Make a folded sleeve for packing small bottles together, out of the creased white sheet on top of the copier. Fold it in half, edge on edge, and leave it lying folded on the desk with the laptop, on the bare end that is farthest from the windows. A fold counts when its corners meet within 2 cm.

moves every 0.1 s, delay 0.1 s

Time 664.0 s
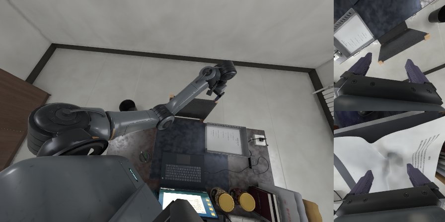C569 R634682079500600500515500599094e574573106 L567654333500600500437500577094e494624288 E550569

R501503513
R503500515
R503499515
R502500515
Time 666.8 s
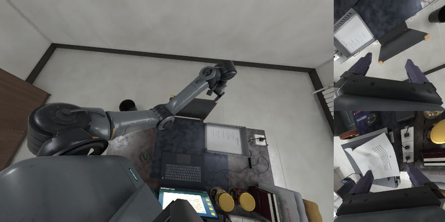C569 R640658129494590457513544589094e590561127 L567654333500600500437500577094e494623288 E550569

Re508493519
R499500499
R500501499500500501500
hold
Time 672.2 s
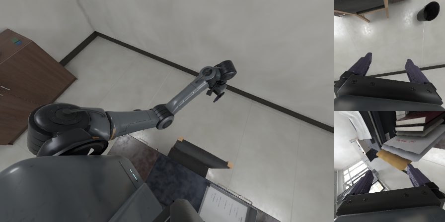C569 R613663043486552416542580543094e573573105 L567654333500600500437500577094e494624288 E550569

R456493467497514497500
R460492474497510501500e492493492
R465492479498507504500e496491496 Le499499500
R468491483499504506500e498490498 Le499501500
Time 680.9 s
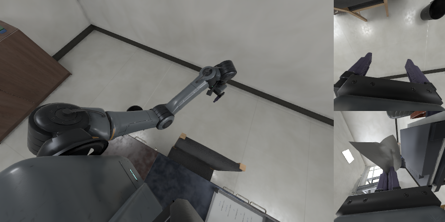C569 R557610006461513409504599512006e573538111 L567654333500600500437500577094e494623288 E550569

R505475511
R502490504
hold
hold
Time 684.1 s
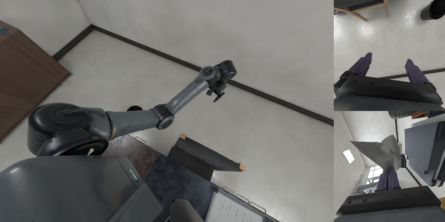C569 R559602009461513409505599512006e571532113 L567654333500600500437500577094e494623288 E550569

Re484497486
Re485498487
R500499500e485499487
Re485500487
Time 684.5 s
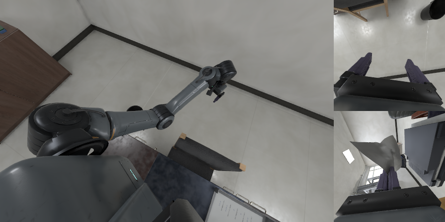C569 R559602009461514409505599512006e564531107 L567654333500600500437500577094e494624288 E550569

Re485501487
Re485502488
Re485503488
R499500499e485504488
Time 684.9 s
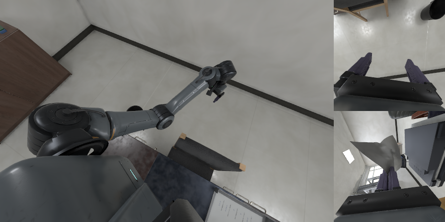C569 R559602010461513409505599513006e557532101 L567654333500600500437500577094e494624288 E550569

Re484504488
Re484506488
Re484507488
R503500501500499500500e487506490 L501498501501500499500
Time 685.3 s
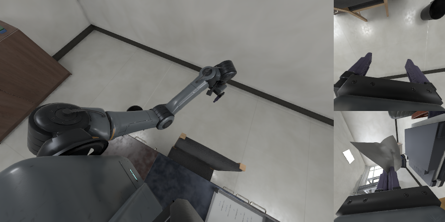C569 R559602009461514409505599513006e550534096 L567654333500600500437500577094e494623288 E550569

R520500506500493500500e501497502 L508488506505502497500
R538500511499485500500e516488514 L515477512510504494500
R547501514500482500500e522485520 L519470515512504492500
R547502515500482500500e517486518 L518470515512504492500
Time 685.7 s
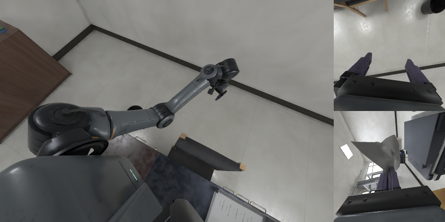C569 R570602012475513404503599513006e555531100 L571647336507599510439496579094e495622291 E550569

R545502516500481500500e508490511 L517471514511505492500
R545502517500481500500 L517470513511505492500
R545502519500481500500 L517470511512504493500
R545502522500481500500 L517470509512504493500
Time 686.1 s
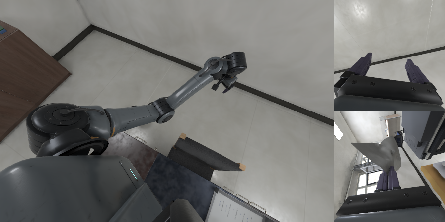C569 R590603019502513401499599513006e557527104 L579634342520595526444489582094e495618296 E550569

R545502525500482500500 L517470508512506492500
R544502527500482500500 L516470506511507493500
R543503529500481500500 L516470504511507493500
R542503531500481500500 L516469502511507493500
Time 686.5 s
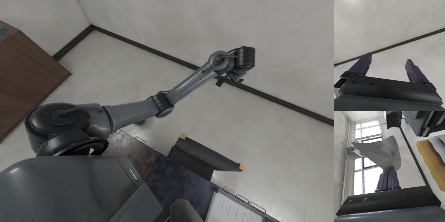C569 R610604030529513405496599513006e558524107 L586621345532586540450480584094e495615302 E550569

R540503533500481500500 L515470501511507494500
R539503536500481500500 L515469500511507494500
R537504538500481500500 L514471498511508494500
R535505540500481500500 L513472496511509494500
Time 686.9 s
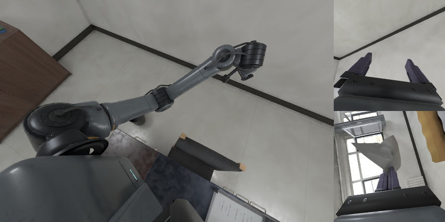C569 R628605045554513417492599511006e562520112 L593607345545574549457470585094e494611307 E550569

R533505541500481500500 L513474493511509495500
R532505544500481500500e525496531 L513475492511509496500
R530505546500481500500e528499536 L512475491510509496500
R527506547500481500500e530503540 L512475490510510495500
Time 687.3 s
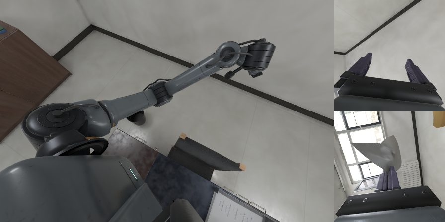C569 R643607063575512435490599508006e572519124 L599596342557562554466459584094e493607312 E550569

R524506548500481500500e531508543 L510479488510510496500
R522506549500481500500e532513547 L509482486510510498500
R519507550500481500500e530519544 L508485485510511499500
R517507551500481500500e526524538 L507487484510511499500
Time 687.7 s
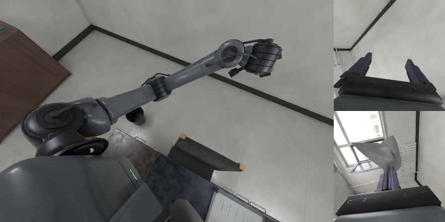C569 R654610084590512459489599505006e585524142 L603587336568551553476447581094e491604316 E550569

R513507552500481499500e524529535 L506490483510511499500
R511506553500481499500e522532530 L505491483509511499500
R509507554500481499500e519536521 L504495484509512501500
R506507551500481499500e512530501 L502499484509512502500
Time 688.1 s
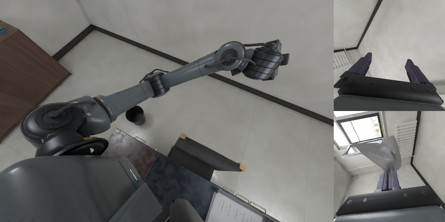C569 R659613107598512485488599502006e594536154 L605582329577543547489436576094e489602319 E550569

R502506544500483499500e497510465 L500502485507510503500
R500503539500485499500e485496446 L499503487506508503500
R499503539500485498500e483497450 L499505487505508503500e496500503
R496506545500483499500e485503458 L498507488506510504500
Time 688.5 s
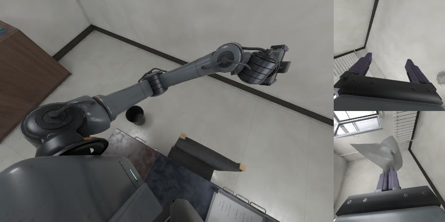C569 R660615126599511508489599499006e590537138 L605583323582541540503427569094e487603320 E550569

R493507551500481499500e486506463 L496510488507511505500
R489507552500481499500e486509466 L492516487507511507500
R486508551500481499500e485513466 L489520488506510509500
R483509552500480499500e485515468 L487522491506510509500
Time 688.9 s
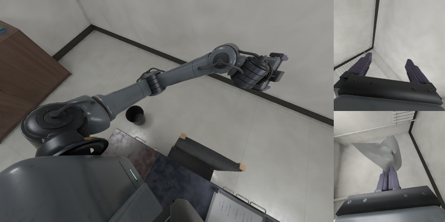C569 R657619148594509533491600497006e583541122 L603589317584545531520422559094e485605320 E550569

R481509551500480499500e486517472 L485523493505510509500
R478509549500481500500e485518473 L481526496504509511500
R475510548501481500500 L478529498503508512500
R472510547501480499500 L475531500503507512500e492501505
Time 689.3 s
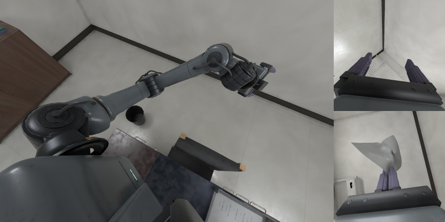C569 R649622170581508558494600495006e578549112 L595599314580555523539422549094e483608320 E550569

R470511546501480499500 L472531503503507513500e487493514
R468511544500481500500 L470530504502506513500e483484521
R466512542500481500500 L469530505501505513500e480475526
R464512540501481500500 L467530506500504514500e477469529
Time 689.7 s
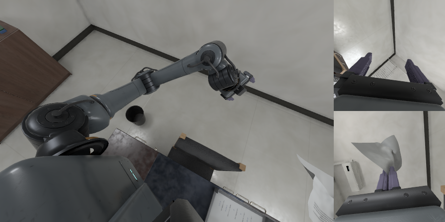C569 R636627190562506578496600495006e577557109 L582613316571568518558429541094e475603329 E550569

R462512538501481500500 L465528508499503514500e477467526
R460512536501480500500 L463527508499503514500e477470522
R459513533501480500500 L462526507499502513500e477473518
R458513531501481500500 L461524507498501513500e479473515
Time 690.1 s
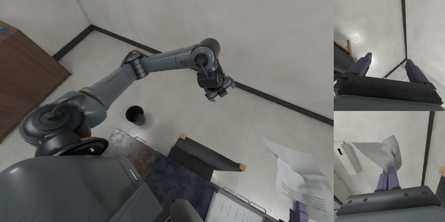C569 R620631207538504592498600497006e574568105 L567625319556581515573443538094e465590339 E550569

R456512530501481500500 L461522507497501513500e479474513
R455512528501480500500 L461521507497500513500e481474511
R454513525501480500500 L459520507497499513500e482473509
R455514522501481500500 L459518506497500513500e481475508
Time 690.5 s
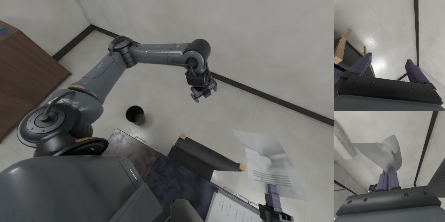C569 R601637220511501599500600499006e569581102 L549635322540591512582459539094e456578344 E550569

R455514519500481501500 L458517506497500512500e482473506
R455514517500481501500 L457516504496498512500e484474504
R455514515501480501500 L457514503495497512500e485476504
R455514513501480501500 L456513502495497512500e484477502
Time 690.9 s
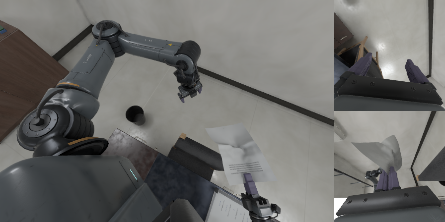C569 R582643228483499599499600501006e566594104 L531643325522597508587477543094e448568346 E550569

R454514511501481500500 L455512501495497512500e485477501
R454514510501481500500 L456510501495497512500e486476500
R459513510501482501500 L460510501495497511500e489482499
R476507506501489501500 L476506501497498507500e495490499
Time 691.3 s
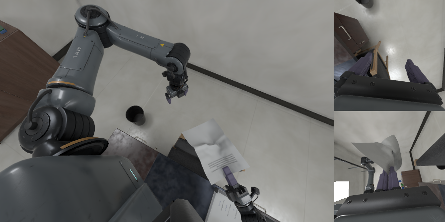C569 R563649233457497590498600503006e567603111 L511648326504600502588495548094e441558347 E550569

R492502501
hold
hold
hold
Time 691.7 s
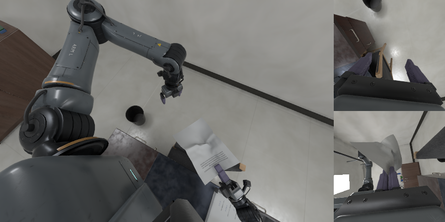C569 R559650234451496587498600503006e568604112 L507649326500600500587500549094e441557347 E550569

hold
hold
hold
hold
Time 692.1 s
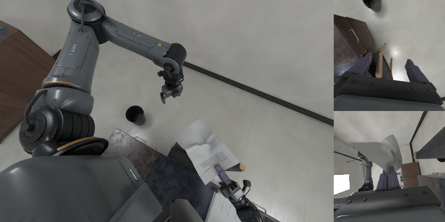C569 R559650234451496587498600503006e568604111 L507649326500600500587500549094e441557347 E550569

hold
hold
hold
hold
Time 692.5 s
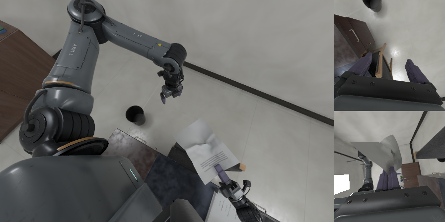C569 R559650234451496587498600503006e568604111 L507649326500600500587500549094e441557347 E550569

hold
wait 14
B499500501
B495502504
R500500500 B487507511
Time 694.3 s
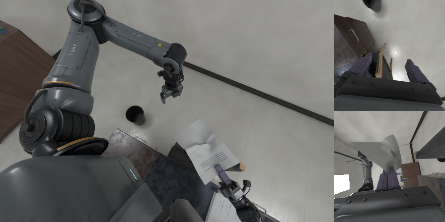C569 R559650234451496587498600503006e567604112 L508649326500600500587500549094e440557346 E550569

L498500500 B478512519
B470516526
B462519532
B456522538
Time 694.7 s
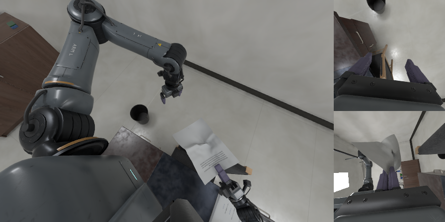C569 R559650234451496587498600503006e566604112 L507649326500600500587500549094e437557346 E550569

B450524543
B445526547
B442528550
B440529552
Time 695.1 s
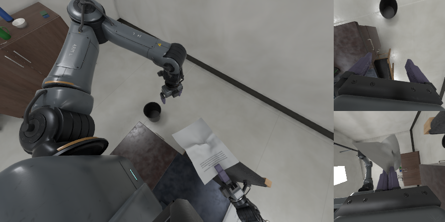C569 R559650234451496587498600503006e566604113 L507649326500600500587500549094e435557345 E550569

B439530553
B439529552
B441528550
B445527548
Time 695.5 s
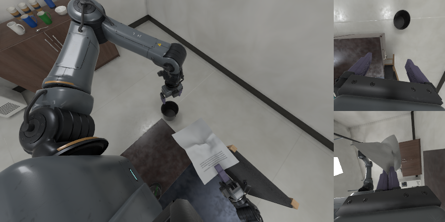C569 R558650234451496587498600503006e566604113 L507649326500600500587500549094e435557345 E550569

B449525545
B454522540
B460520534
B468517528
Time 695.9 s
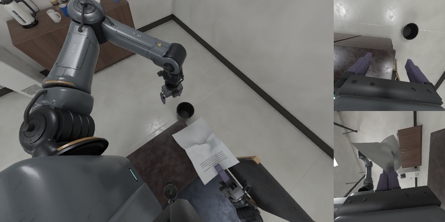C569 R558650234451496587498600503006e567604112 L507649326500600500587500549094e438557346 E550569

B476513522
B484508515
B492504507
hold
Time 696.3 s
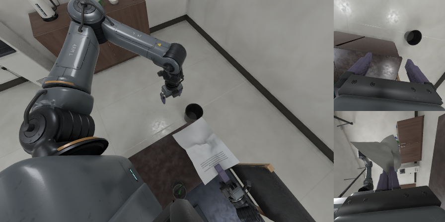C569 R558650234451496587498600503006e568604112 L507649326500600500587500549094e441557347 E550569

hold
hold
hold
hold
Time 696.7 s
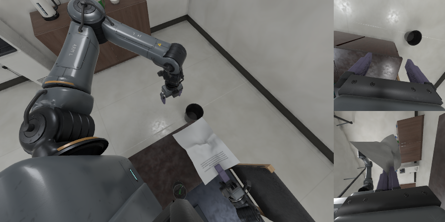C569 R559650234451496587498600503006e568604112 L507649326500600500587500549094e441557347 E550569

E488500
E461500
E428500
E401500
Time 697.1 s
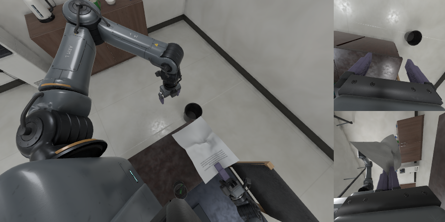C569 R558650240444496582498600503006e578604118 L499649326500600500582500557094e431557341 E545569

E392500
E403500
E433500
hold
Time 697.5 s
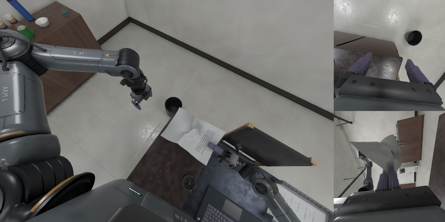C569 R550650264414496551497600502006e620604162 L460649317500600500551500586094e392557302 E520569

hold
hold
hold
hold
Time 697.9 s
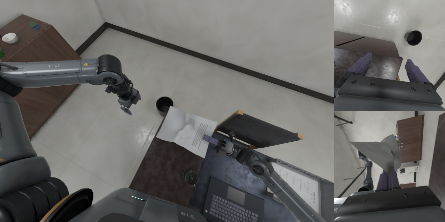C569 R548650268410496544496600501006e625604172 L453649314500600500543500590094e387557293 E515569

hold
R495517502499500497500 L509516495500500500460e512499507
R489535504497500494500 L518533489500500500460e521504513
R487540504497500494500 L521538487500500500460
R487540503497500493500 L520538487
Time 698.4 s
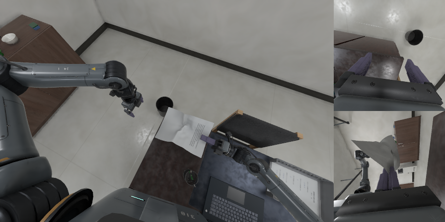C569 R544659269410502544502600499006e622610176 L458658311500600500543500590087e394559297 E515569

R487541504497500493500 L521537488500500500465
R488541504497500493500 L522536488
R489540503497500493500 L523534488
R490540503497500493500 L522531488
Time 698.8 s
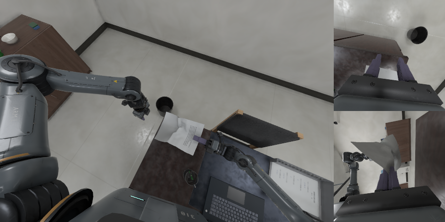C569 R539677271411512543511599495006e617618181 L467674305500600500543500590045e406570302 E515569

R493537502497501494500 L521525489
R497532501497501495500 L519522490
R500527499498500496500 L520520490
R502523499499500497500 L520519490
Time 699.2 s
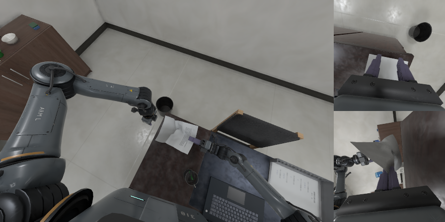C569 R536692271412521543519598490006e613624186 L476685300500600500543500590045e416578304 E515569

R503522498499500498500 L521519491
R505522497499500498500 L521519490
R505522497499500498500 L522519490
R505522498499500498500 L521518491
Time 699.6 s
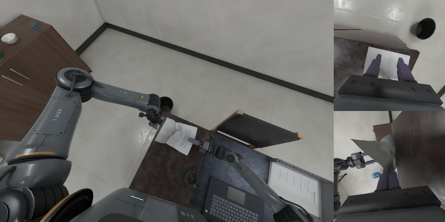C569 R538702270413524542522597489006e610626188 L486694296500600500543500590045e426585304 E515569

R505522499499500498500 L521518490
R505521498499500498500 L519517491
R503513498 L512511494
R501504499
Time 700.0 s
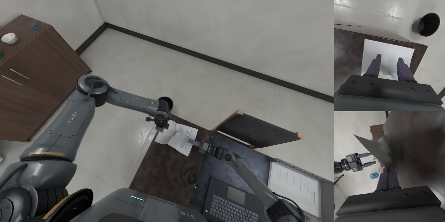C569 R540711269413527542524596488006e608629191 L494702292500600500544500590045e434591303 E515569

hold
hold
hold
R500500500
hold
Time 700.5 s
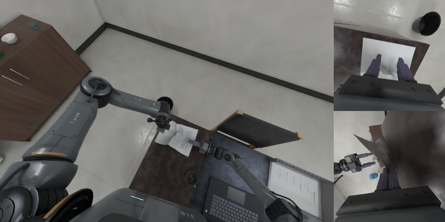C569 R540712269413527542524596488006e608629191 L494702292500600500543500590045e434591303 E515569

hold
L500512500
L500524500
L499529499e507513495
L499528501
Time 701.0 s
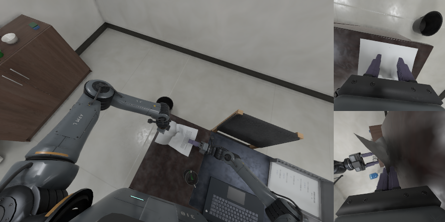C569 R540712269413527542524596488006e608629191 L494710292500600500543500590045e436596301 E515569

L499528501
L500526500
L500516500
L500505500
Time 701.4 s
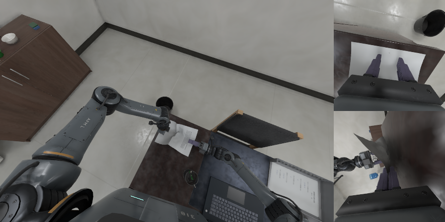C569 R540712269413527542524596488006e607629191 L494721292500600500544500590045e439602298 E515569

hold
hold
hold
L500501500
L500502500
